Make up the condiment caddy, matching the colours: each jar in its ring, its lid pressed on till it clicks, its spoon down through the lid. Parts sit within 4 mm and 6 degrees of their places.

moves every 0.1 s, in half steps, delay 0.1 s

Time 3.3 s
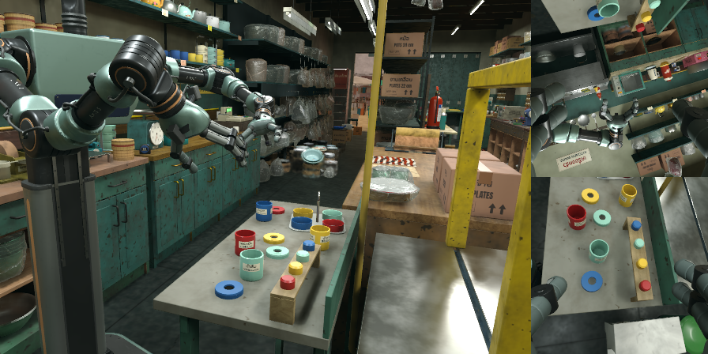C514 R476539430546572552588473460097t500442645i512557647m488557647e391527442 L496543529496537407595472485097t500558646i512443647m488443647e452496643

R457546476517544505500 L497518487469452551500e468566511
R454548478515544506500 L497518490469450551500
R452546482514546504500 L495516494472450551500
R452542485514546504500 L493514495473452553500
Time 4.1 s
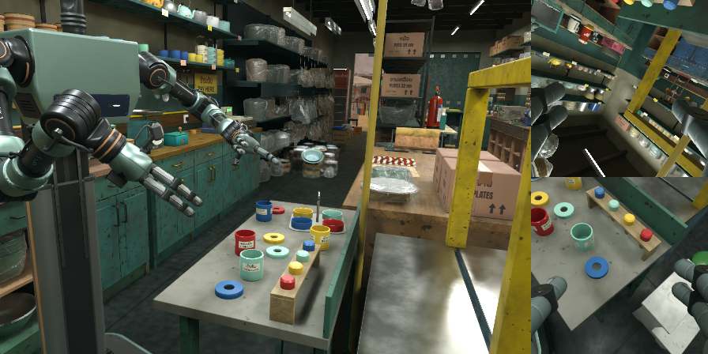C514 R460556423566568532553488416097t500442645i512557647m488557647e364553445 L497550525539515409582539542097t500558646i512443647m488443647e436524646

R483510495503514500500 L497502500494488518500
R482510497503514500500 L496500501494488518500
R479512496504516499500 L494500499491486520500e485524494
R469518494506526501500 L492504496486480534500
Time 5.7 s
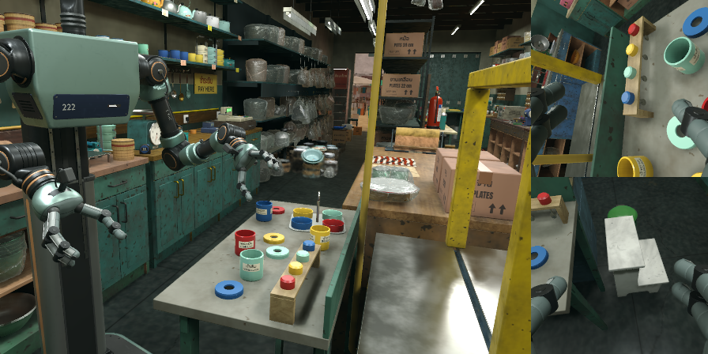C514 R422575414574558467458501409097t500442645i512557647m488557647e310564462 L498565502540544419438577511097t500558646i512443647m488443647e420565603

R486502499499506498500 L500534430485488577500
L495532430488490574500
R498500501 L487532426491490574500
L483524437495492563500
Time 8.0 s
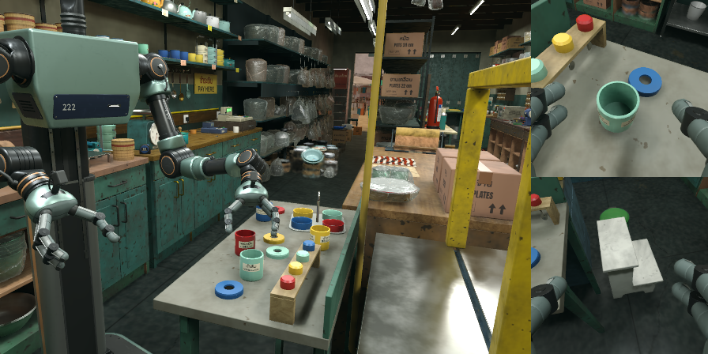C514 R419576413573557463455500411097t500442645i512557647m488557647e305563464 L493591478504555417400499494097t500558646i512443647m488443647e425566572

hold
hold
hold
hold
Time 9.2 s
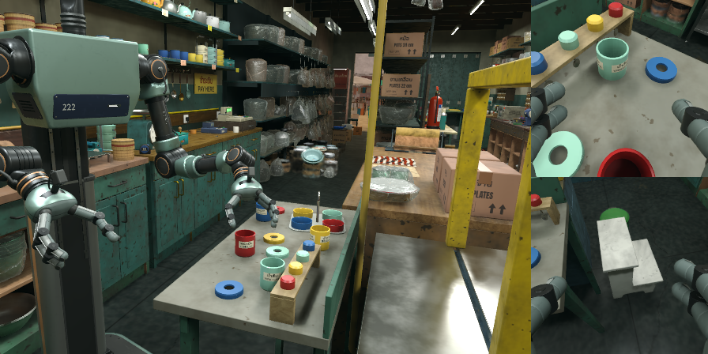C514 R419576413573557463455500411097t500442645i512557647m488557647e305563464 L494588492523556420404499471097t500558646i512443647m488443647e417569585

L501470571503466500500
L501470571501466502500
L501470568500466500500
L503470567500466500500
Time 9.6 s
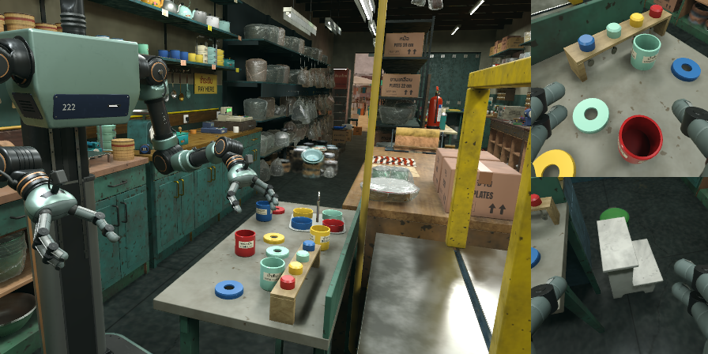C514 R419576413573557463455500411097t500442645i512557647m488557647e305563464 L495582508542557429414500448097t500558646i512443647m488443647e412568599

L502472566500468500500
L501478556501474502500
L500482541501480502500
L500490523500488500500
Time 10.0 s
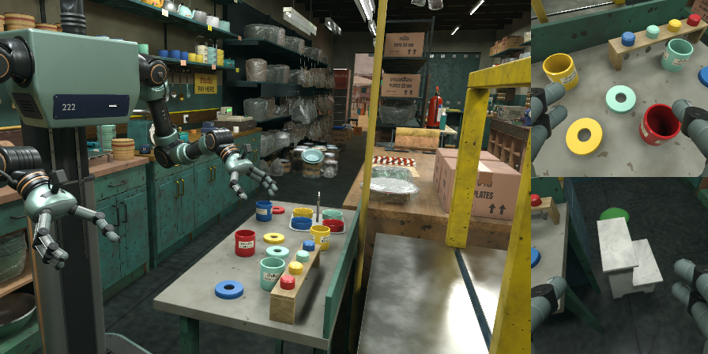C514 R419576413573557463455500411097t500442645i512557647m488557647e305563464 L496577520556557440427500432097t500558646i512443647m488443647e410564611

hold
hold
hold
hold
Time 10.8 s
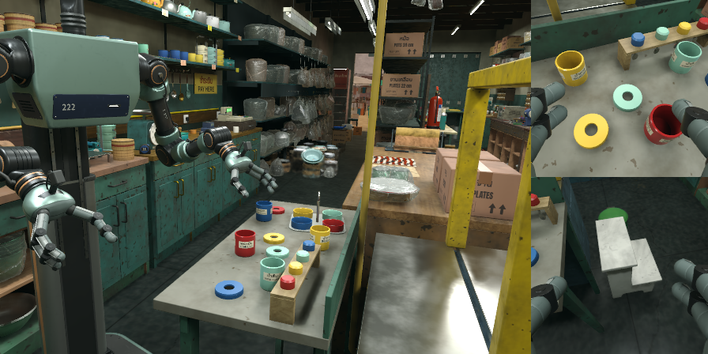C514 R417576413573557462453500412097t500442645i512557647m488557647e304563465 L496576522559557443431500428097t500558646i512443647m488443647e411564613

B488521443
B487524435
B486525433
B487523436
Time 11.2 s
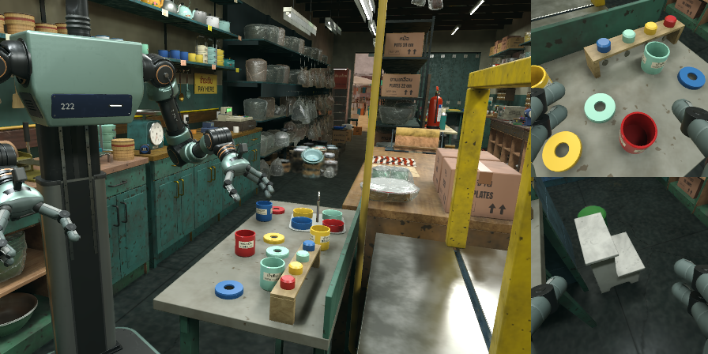C514 R395576415565557450439500421097t500442645i512557647m488557647e294563482 L492576509548557434419500441097t500558646i512443647m488443647e422564613

B489519445
B492515458
B495508476
hold
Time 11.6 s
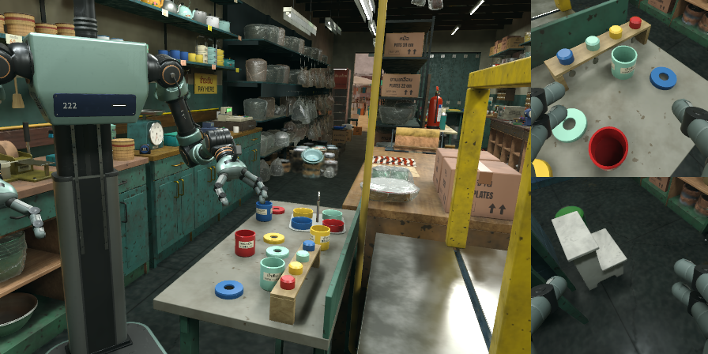C514 R377575418557557441428500431097t500442645i512557647m488557647e286563502 L487576497538557427412500453097t500558646i512443647m488443647e434564610

hold
hold
hold
hold
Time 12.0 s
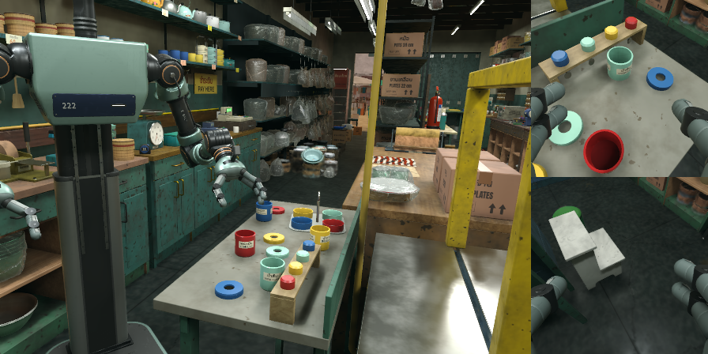C514 R376576418557557441428500431097t500442645i512557647m488557647e286563504 L486576496538557427411500454097t500558646i512443647m488443647e435564610

hold
L509506482503492503500
L517516458508484507500
L521524434512476511500
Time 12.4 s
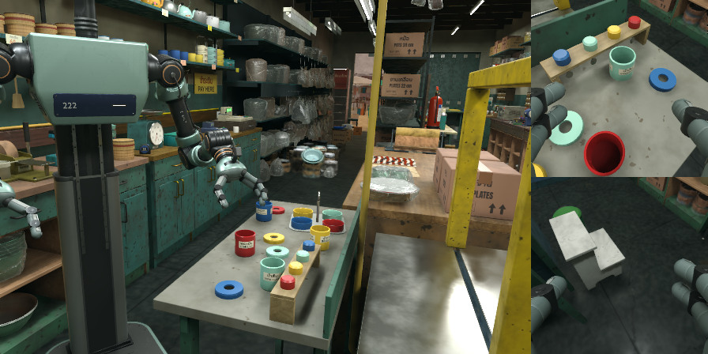C514 R376575419557557441428500431097t500442645i512557647m488557647e286563504 L488577494539559429413499451097t500558646i512443647m488443647e433565607

L525530423514470511500
L529532418516468513500
L528530421516470513500
L530528422514470511500
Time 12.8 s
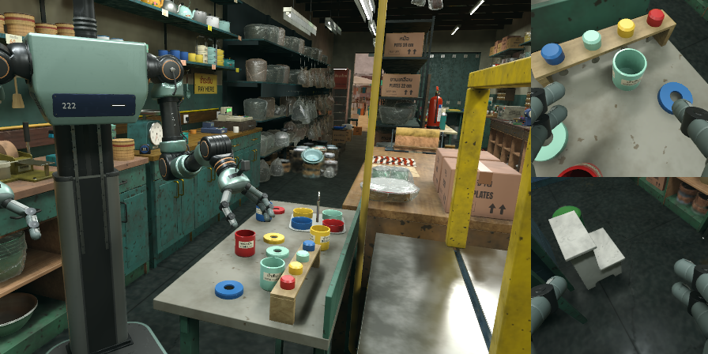C514 R376576418557557441428500431097t500442645i512557647m488557647e286563504 L494584478547569445425498433097t500558646i512443647m488443647e423570575

L528528426514470511500
L524524434512474511500
L518518452509480508500
L510510477
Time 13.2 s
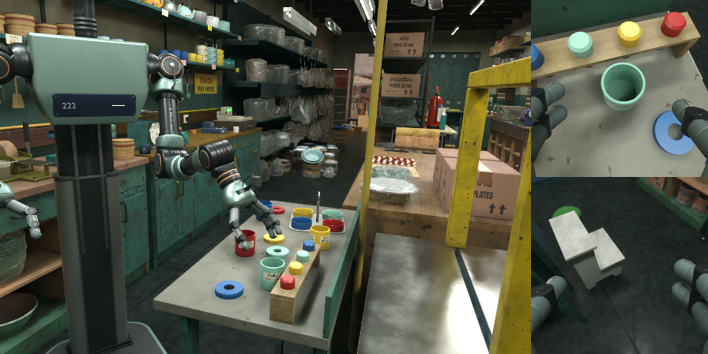C514 R376576418557557441428500431097t500442645i512557647m488557647e285563504 L499590463550578462440499420097t500558646i512443647m488443647e426563551

L503502495500496500500
hold
hold
L509520498t500495500i500504500m500504500
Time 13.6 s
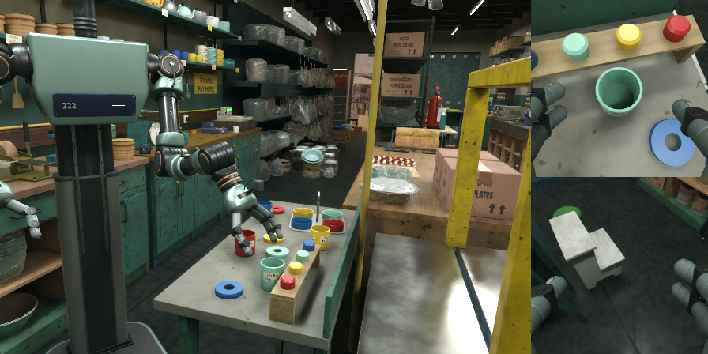C514 R376576418557557441428500431097t500442645i512557647m488557647e285563504 L500591461551579465443500418097t500558646i512443647m488443647e427561546

L518542491t500487500i500512500m500512500
L524554486i500512500m500512500
L523552487i500512500m500512500
L517540492t500496500i500512500m500512500
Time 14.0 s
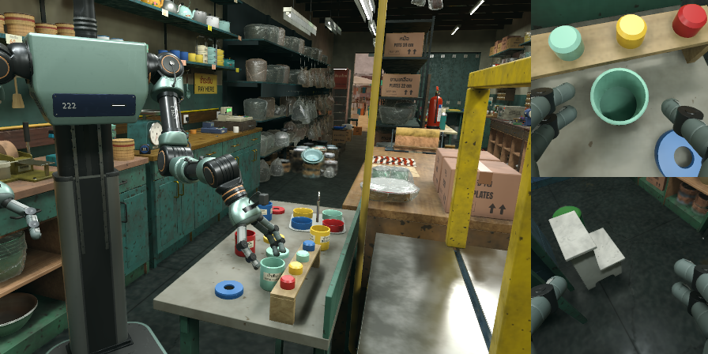C514 R376576418557557441428500431097t500442645i512557647m488557647e285563504 L504600458551579465443500418076t500546646i512454647m488454647e430560546

L510526497t500497500i500511500m500511500
L504510499500502500500t500495500i500505500m500505500
Lt500493500i500504500m500504500
Lt500498500
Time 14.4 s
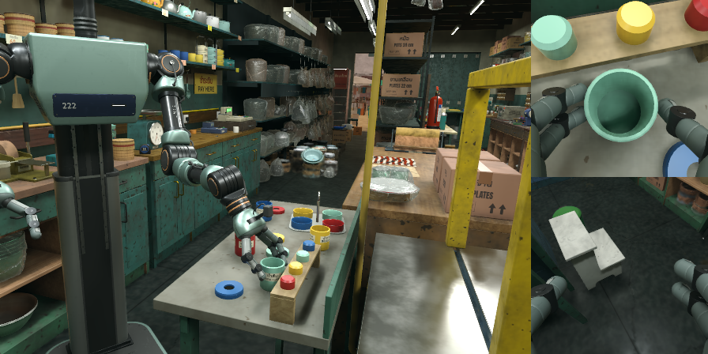C514 R376576418557557441428500431097t500442645i512557647m488557647e285563504 L506605457550579465442500418061t500542646i512464647m488464647e433559545

Lt500489498i500511498m500511498
Lt500498500i500501500m500501500
Lt500491498i500505499m500505499
L498498501t500484497i500509498m500510498
Li500511498m500511498
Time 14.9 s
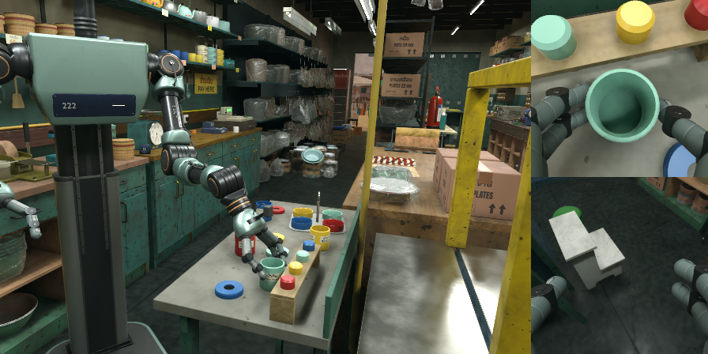C514 R376576418557557441428500431097t500442645i512557647m488557647e285563504 L506605457550579464442500418054t500538646i512467646m488467646e433559545

Lm500512498
Lt500488498i500510499m500510499
Lt500490499i500508499m500508499
Lt500492499i500507499m500507499
L498484501t500493499i500505499m500506499
L498460501t500493499
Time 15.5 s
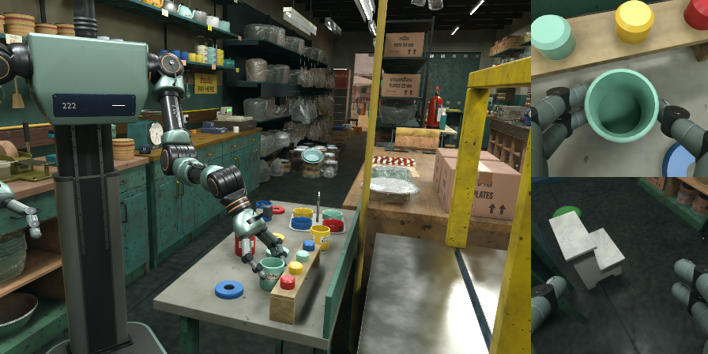C514 R376576418557557441428500431097t500442645i512557647m488557647e285563504 L506605457550579465442500418053t500537645i512468646m488467646e433559545

L500430500t500494499m500505499
L501408502
L500394503
L500392503t500493499m500506499
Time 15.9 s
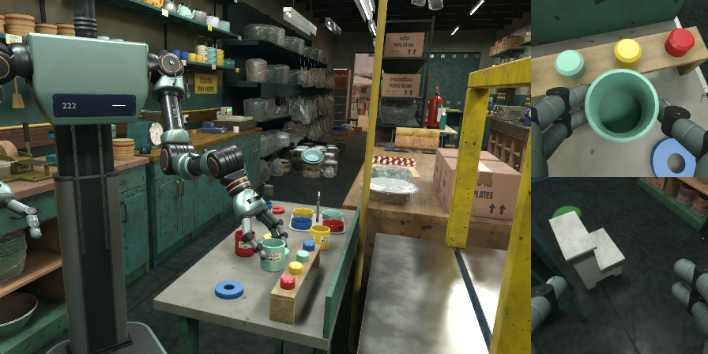C514 R376576418557557441428500431097t500442645i512557647m488557647e285563504 L506590457550579464442500418053t500538645i512467646m488467646e433558543

L501384502
L501388502t500492499
L500398503
L500418503
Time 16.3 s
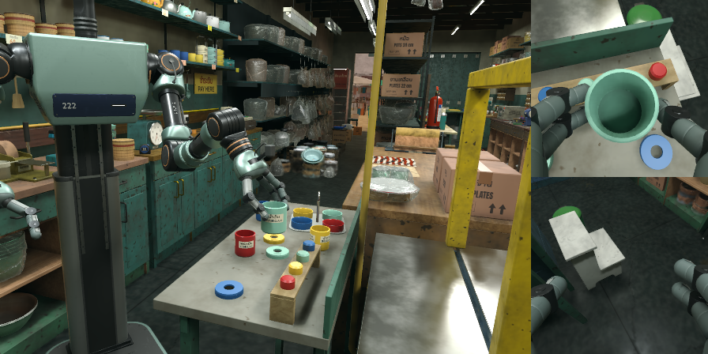C514 R376576418557557441428500431097t500442645i512557647m488557647e285563504 L506567457550579464442500418053t500537645i512467646m488467646e435555538

L498444501
L498474501
hold
hold
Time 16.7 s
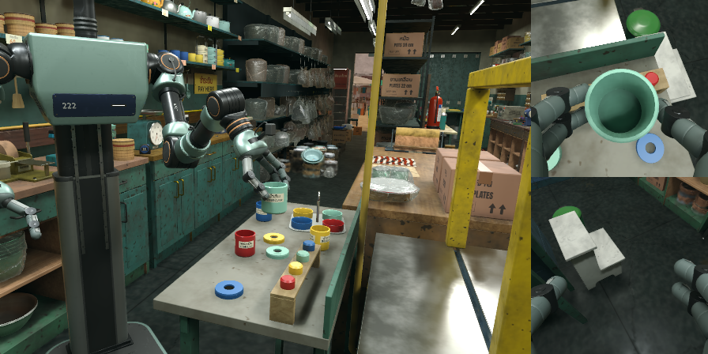C514 R376576418557557441428500431097t500442645i512557647m488557647e285563504 L506558457550579464442500418053t500537645i512467646m488467646e437551535

hold
B500502503
B501508512
B501518525
B502528539
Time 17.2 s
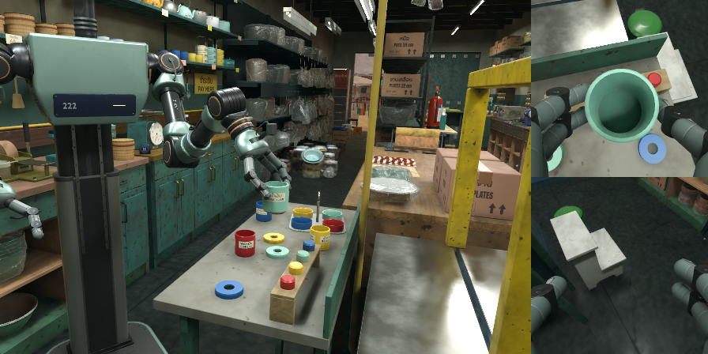C514 R378576419558557442429501430097t500442645i512557647m488557647e287563503 L507558459551579465443500418053t500537645i512467646m488467646e438551536

B502537551
B501544560
B501550567
B501553573
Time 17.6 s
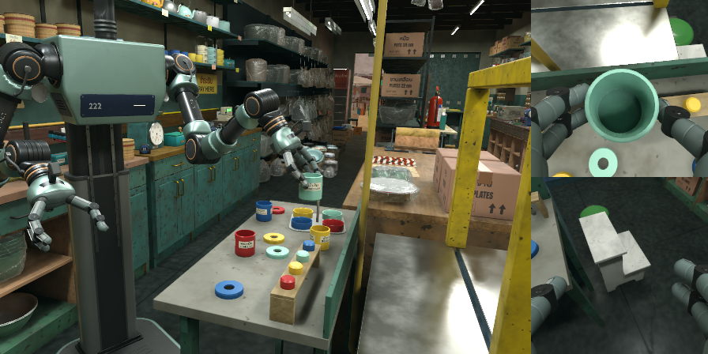C514 R411576432565557450439500421097t500442645i512557647m488557647e309563503 L534558490555579473456500410053t500537645i512467646m488467646e454551557

B501556578
B500555577
B500554576
B500551571
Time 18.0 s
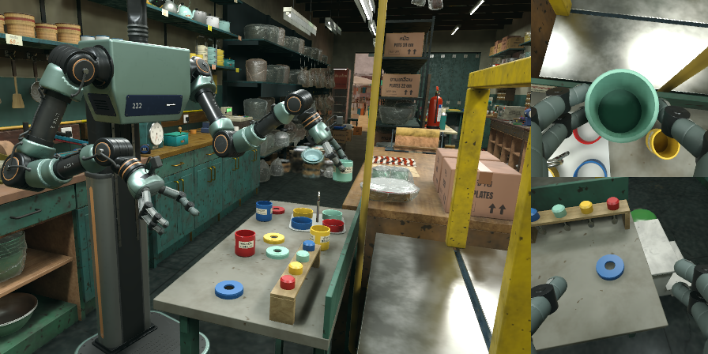C514 R451576456574557464455500410097t500442645i512557647m488557647e341563507 L560558537559579484474500404053t500537645i512467646m488467646e471551592

B501546563
L494494499 B501539554
B501532545
B501523533
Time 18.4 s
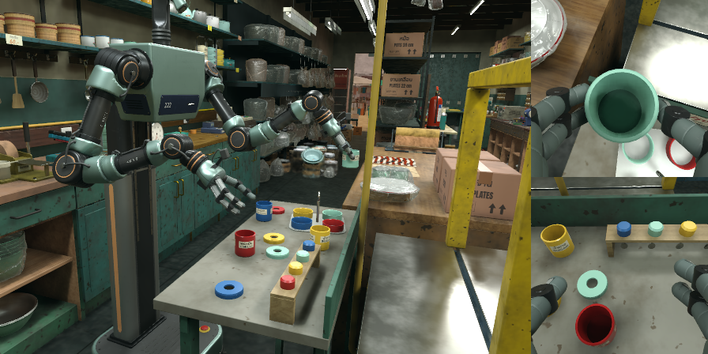C514 R490576495580557480476500403097t500442645i512557647m488557647e367563517 L579558597561579497495500400053t500537645i512467646m488467646e479551625

B501512518
hold
hold
hold
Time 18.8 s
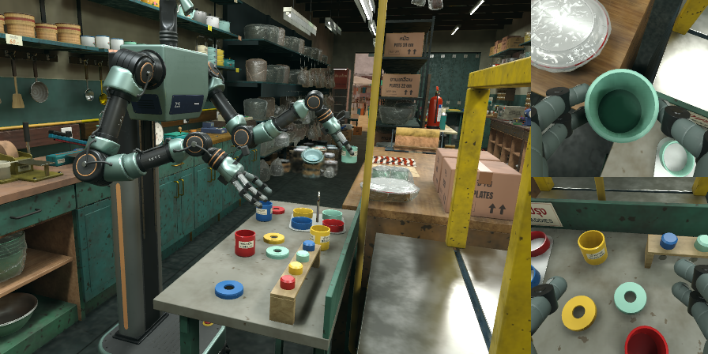C514 R500575507581557485482500402097t500442645i512557647m488557647e376563521 L582558616561579501502499400053t500537645i512467646m488467646e480551636

L497496500500498500500
hold
hold
hold
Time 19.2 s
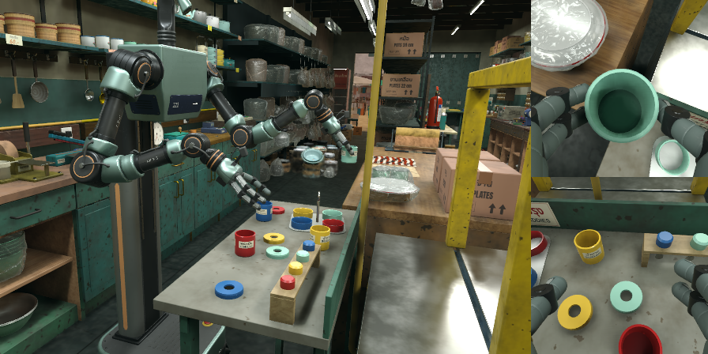C514 R500576505581557486482500402097t500442645i512557647m488557647e376563521 L581558613561579502502500400053t500537645i512467646m488467646e480551636

hold
hold
L492506493500510500500
L487518484500520500500
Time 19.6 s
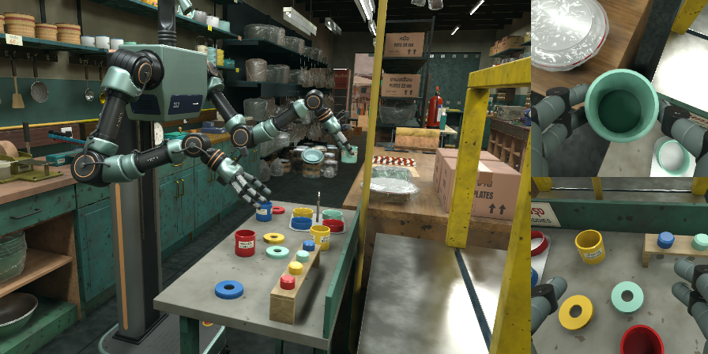C514 R500576506581557486482500402097t500442645i512557647m488557647e376563521 L582558614561579501502500400053t500537645i512467646m488467646e480551636

L485528479500526500500
L483534473500532500500
L479536471500534500500
L479536471500536500500
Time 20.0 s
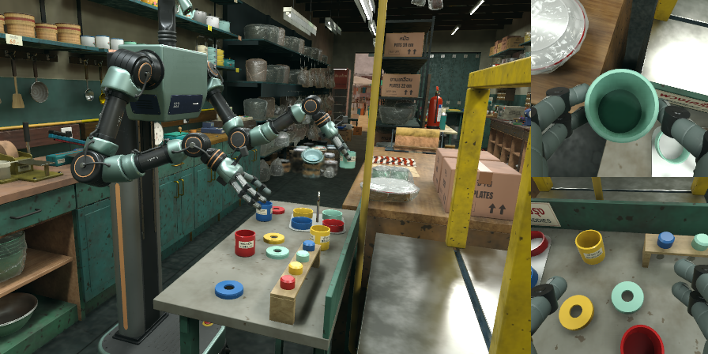C514 R500576506581557486482500402097t500442645i512557647m488557647e376563521 L579563609560579491485500401053t500537645i512467646m488467646e477554637

L480534469500536500500
L480536469500536500500
L480538469501536502500
L482536471501536502500
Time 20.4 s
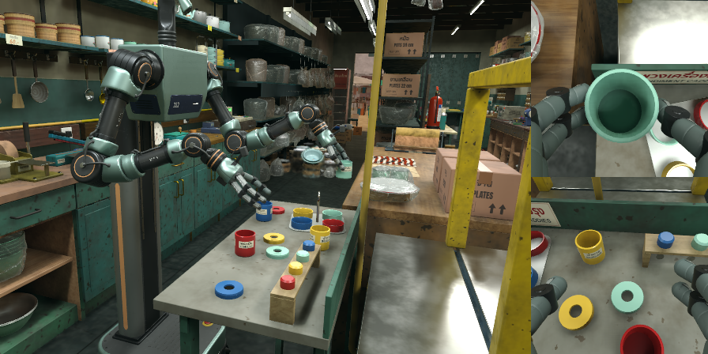C514 R500576506581557486482500402097t500442645i512557647m488557647e376563521 L575572602556579476460501409053t500537645i512467646m488467646e473557639

L482536471500536500500
L480536469500536500500
L480534469500534500500
L482534468500534500500
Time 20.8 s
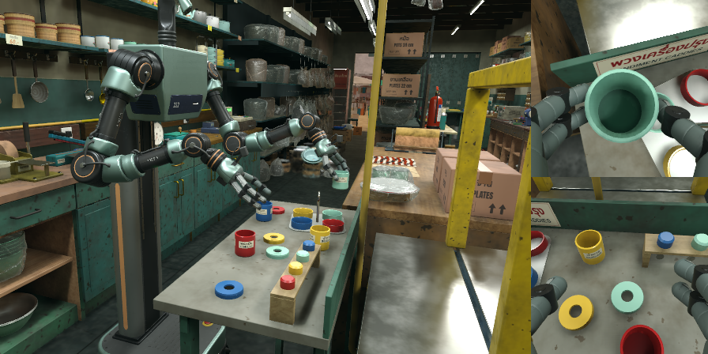C514 R500576506581557486482500402097t500442645i512557647m488557647e376563521 L571580595547580463437501422053t500537645i512467646m488467646e472558641

L483536470500534500500
L483534470500536500500
L482534471500536500500
L482534471500534500500
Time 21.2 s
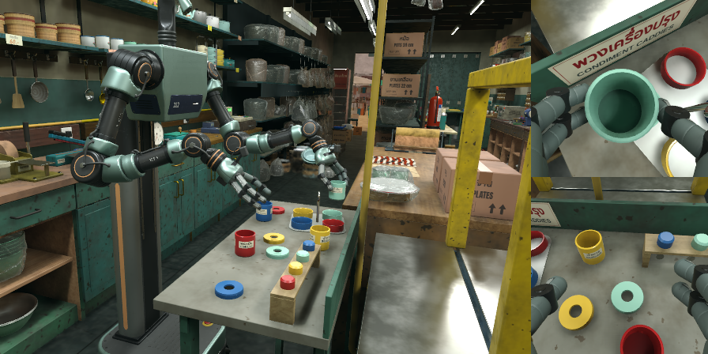C514 R500576506581557486482500402097t500442645i512557647m488557647e376563521 L567588588536580452420501441053t500537645i512467646m488467646e473558642

L484530474501528502500
L488520479501522502500
L491508489500512500500
hold
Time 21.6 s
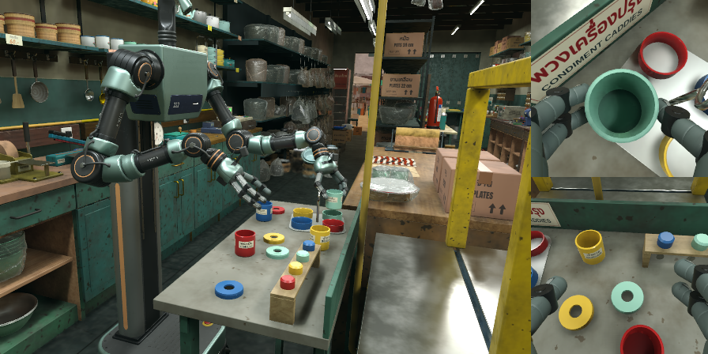C514 R500576506581557486482500402097t500442645i512557647m488557647e376563521 L564595582525581447409501459053t500537645i512467646m488467646e475556640

hold
hold
hold
hold
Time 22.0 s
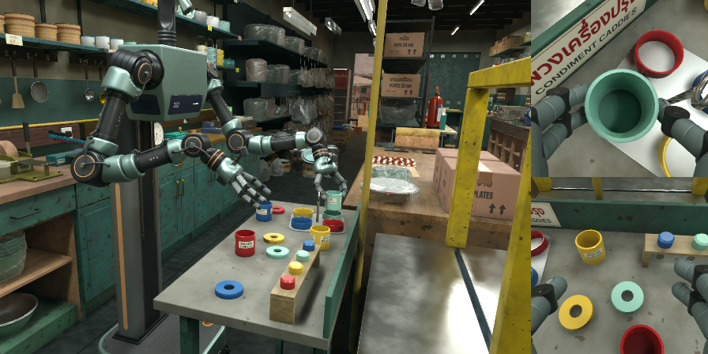C514 R500576506581557486482500402097t500442645i512557647m488557647e376563521 L564595581524581446408501460053t500537645i512467646m488467646e475556640

L498514501498500501500
L498530501
L498536501
L498530501
L498522501
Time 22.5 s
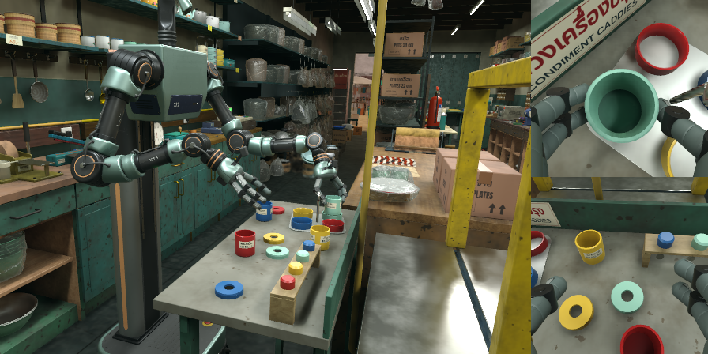C514 R500576506581557486482500402097t500442645i512557647m488557647e376563521 L564600581524580445408500461053t500537645i512467646m488467646e475556641

L498514501
hold
L498500504
L498498504501500502500
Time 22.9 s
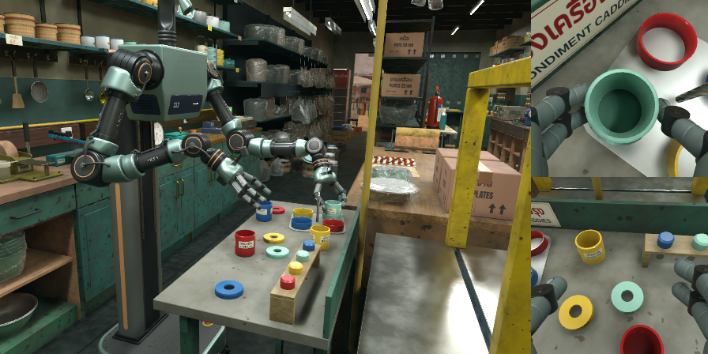C514 R500576506581557486482500402097t500442645i512557647m488557647e376563521 L564604581524580446408500461053t500537645i512467646m488467646e475556641

Lt500493499
hold
R496500501 Lt500495500i500504500m500504500
R483512501500502500500 Lt500498500i500501500m500501500
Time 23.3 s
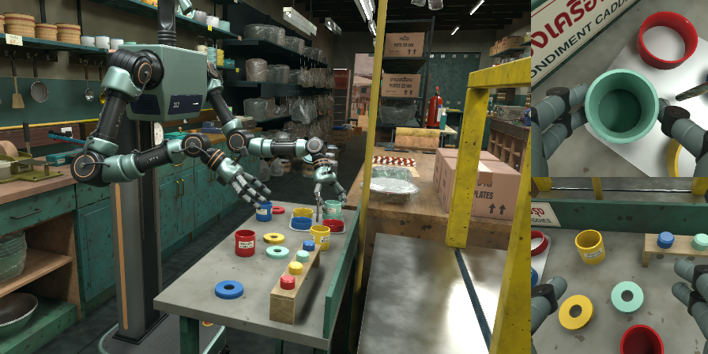C514 R500576506581557486482500402097t500442645i512557647m488557647e376563521 L564604581523581446408500461053t500537645i512468646m488467646e476556641

R466524499500504500500 L498496501t500501500i500499500m500499500
R449538497500506500500 Lt500502500i500498500m500498500
R438548496500506500500 L497494503t500503500i500497500m500497500
R434554494500506500500 L495478509t500504500i500495500m500495500
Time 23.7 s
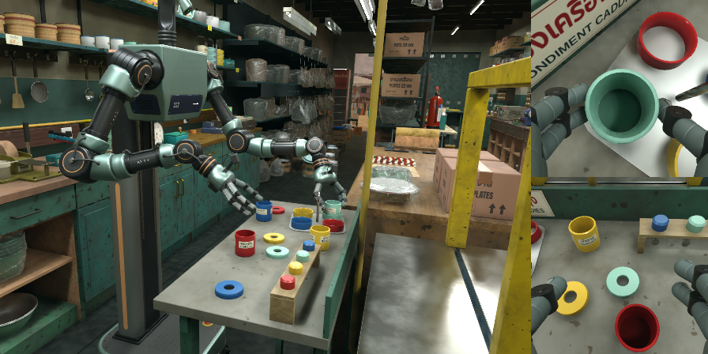C514 R492582505580557483479500402097t500442645i512557647m488557647e368560520 L564604581523581446408500461057t500540646i512466646m488465647e476556641

R437552495500506500500 L489460519t500507500i500489500m500490500
R446544497498506501500 L483442537497496497500
R459530500498504501500 L477434552496490495500
R476516502 L471442569492480493500t500501500
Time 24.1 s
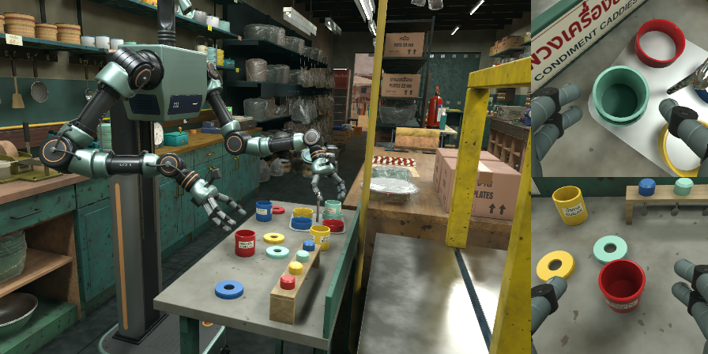C514 R480593504579558480475500403097t500442645i512557647m488557647e355553520 L562595586526580446409501459072t500546646i512456647m488457647e473558643

L468460575489472493500
L466472579488468492500m500499500
L467474580488466489500
L468476578488468489500
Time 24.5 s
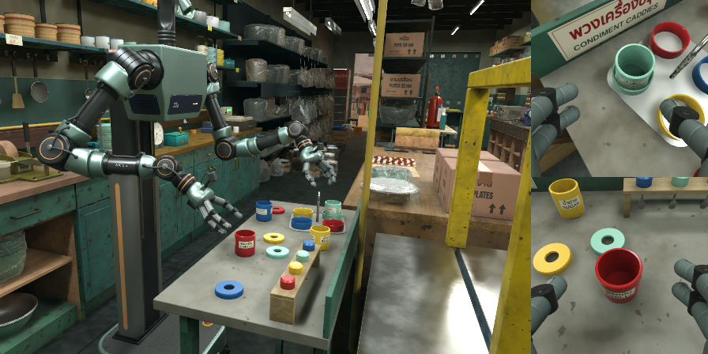C514 R478594504579558480475500403097t500442645i512557647m488557647e353551520 L555587602541574447419502441074t500546646i512455646m488455647e461566655

L466476576488468489500
L466474576488468489500
L468474575488468489500
L468476575490468490500
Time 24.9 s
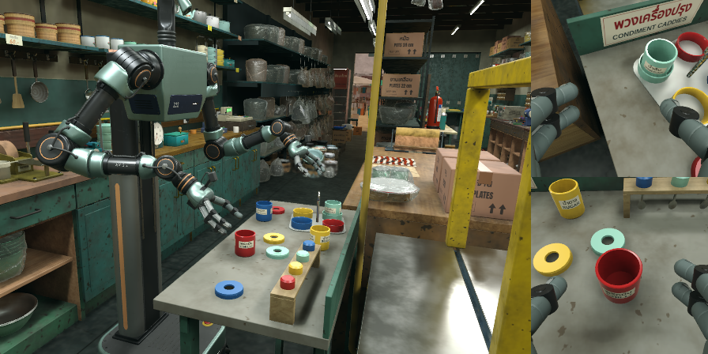C514 R478594504579558480475500403097t500442645i512557647m488557647e353551520 L549581618559566453436502423074t500546646i512455646m488455647e447569672

L470478571490470490500
L474480560491474492500
L480484545492480493500
L489490524496488495500
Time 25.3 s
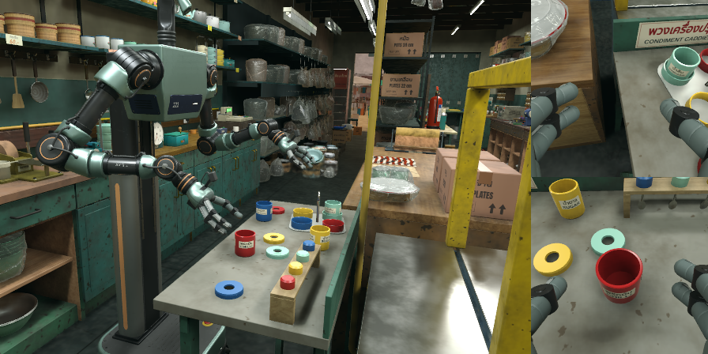C514 R478594504579558480475500403097t500442645i512557647m488557647e353551520 L544577632571559462453500412074t500546646i512455646m488455647e437565690

L496496508
hold
hold
hold
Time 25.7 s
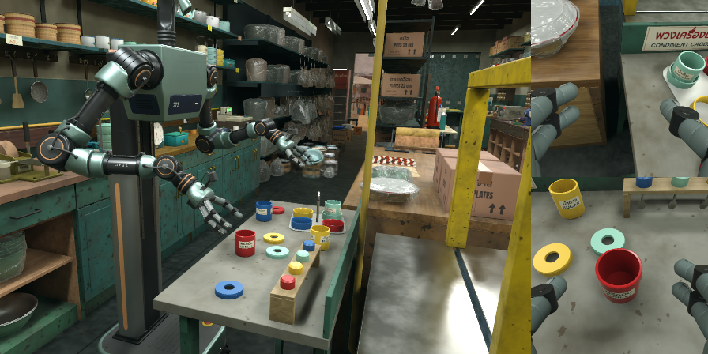C514 R478594504579558479475500403097t500442645i512557647m488557647e353551520 L543576634573558464456500410074t500546646i512455646m488455647e434564694

R513516497500502500500t500506500i500496500m500496500
R528536493t500513500i500488500m500488500
R536544494i500488500m500488500
R533542494i500488500m500488500
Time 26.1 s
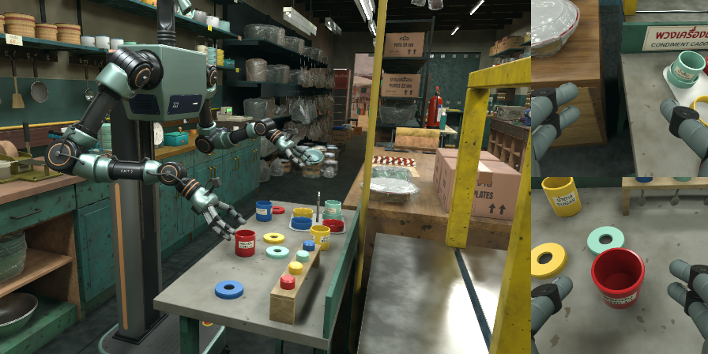C514 R482599503579558479474500403082t500451646i512550647m488550647e357556525 L543576634573558464456500410074t500546646i512455646m488455647e434564694

R526534494t500504500i500488500m500488500
R515522496t500503500i500489500m500489500
R506512498t500505500i500495500m500495500
Rt500507500i500496500m500496500
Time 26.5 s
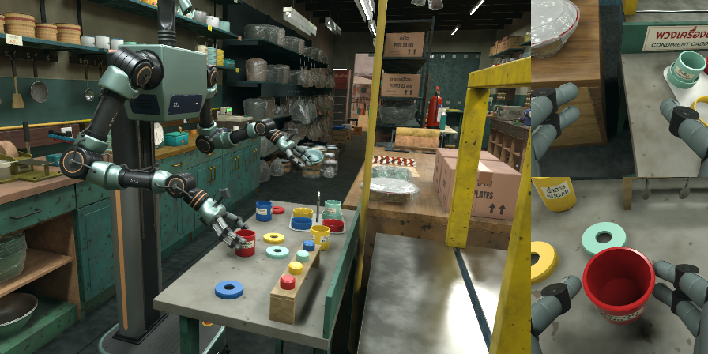C514 R487606502579558479474500403063t500456646i512537647m488537647e364561530 L543576634573558464456500410074t500546646i512455646m488455647e434564694

Rt500504500
Rt500505500
Rt500502500i500498500m500498500
R498494501t500510499i500493499m500492499
R503472503500498500500t500516497i500487498m500487498
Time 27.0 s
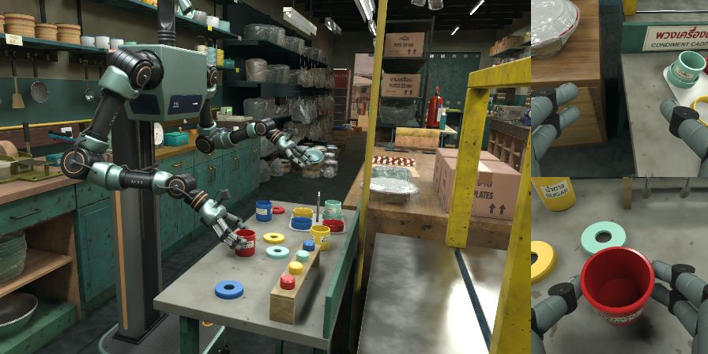C514 R487606502579558479474500403056t500462646i512535647m488535647e364562531 L543576634573558464456500410074t500546646i512455646m488455647e434564694

R512450508500494500500t500517496m500486497
R540448524502484499500t500515497
R570462542500474500500t500511498i500491498m500490498
R587474553500468500500t500509499i500493499m500492499
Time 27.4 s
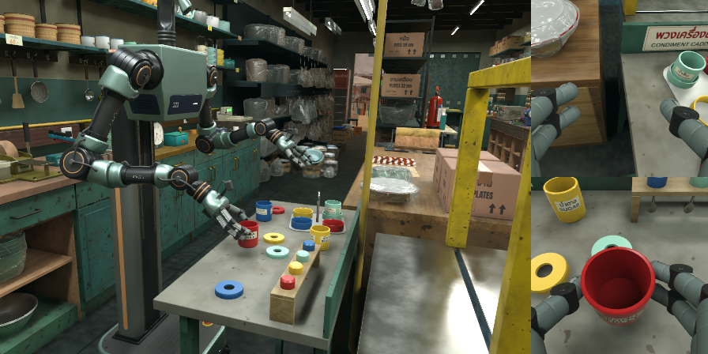C514 R489600503579558481477500403052t500464645i512533647m488534647e366562528 L543576634573558464456500410074t500546646i512455646m488455647e434564694

R592476557500466500500t500507499i500494499m500494499
R591480555500466500500t500506499i500495499
R589482556500464500500i500496499m500495499
R588484558502464499500t500506499
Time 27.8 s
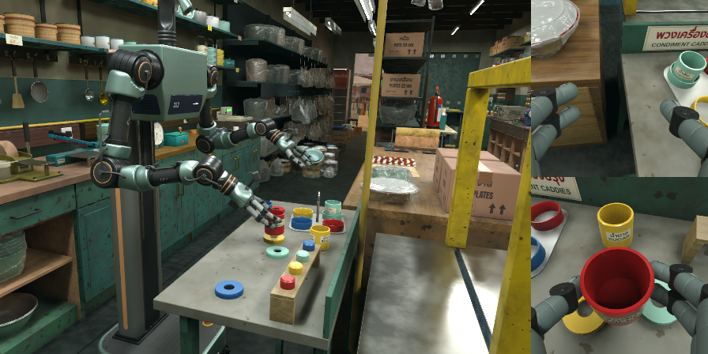C514 R511594516581558502503500400053t500463646i512533647m488534647e387569535 L543576634573558464456500410074t500546646i512455646m488455647e434564694

R589488559502464499500t500507499m500494499
R587494560500464500500t500508499i500495499
R587496563500464500500t500509499m500493499
R586500565500464500500
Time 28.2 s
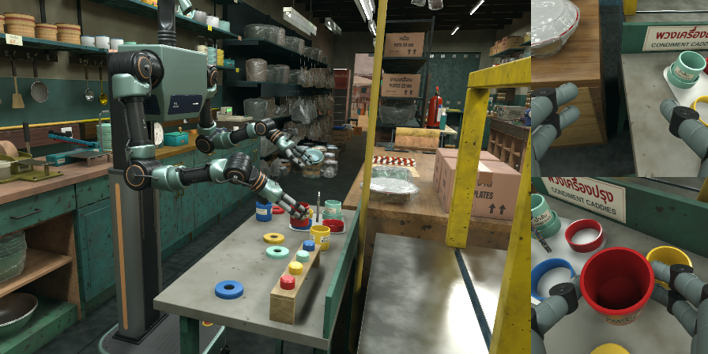C514 R530592529578558524529501404053t500463646i512533646m488534647e410569539 L543576634573558464456500410074t500546646i512455646m488455647e434564694

R583504564500466500500
R580508564500466500500
R579510562500468500500
R566510552499472498500
